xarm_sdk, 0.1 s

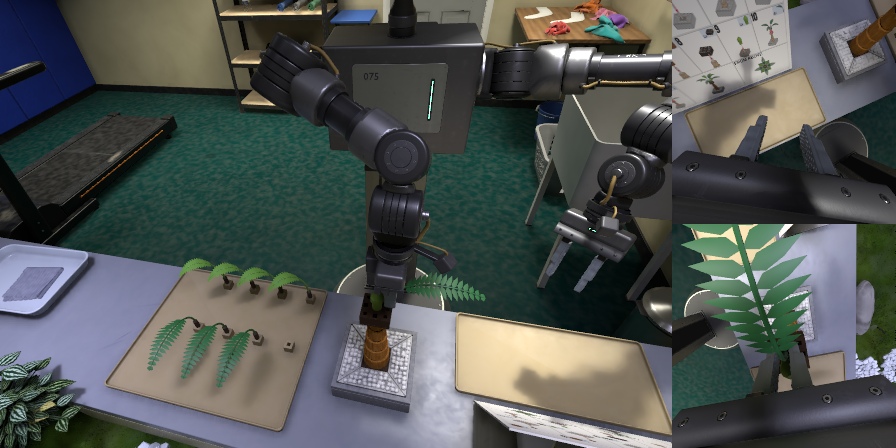R 569 17 285, -1 -1 -100, 100 -7 -1, 14. L 473 345 273, 32 -27 -91, -64 -77 0, 43. Base. Camera 993 24 845, -73 -17 -66, -17 98 -7
right.set_servo_cartesian([568.9, 17.3, 284.9, -179.5, 0.4, 85.9])
right.set_gripper_position(111)
left.set_servo_cartesian([473.3, 345.2, 272.8, 179.8, -25.1, -39.7])
left.set_gripper_position(336)
base.move(0.0, 0.0, 0.0)

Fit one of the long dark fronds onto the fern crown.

right.set_servo_cartesian([569.1, 17.6, 310.8, -179.6, 0.3, 85.9])
left.set_servo_cartesian([473.3, 345.2, 272.9, 179.8, -25.1, -39.7])
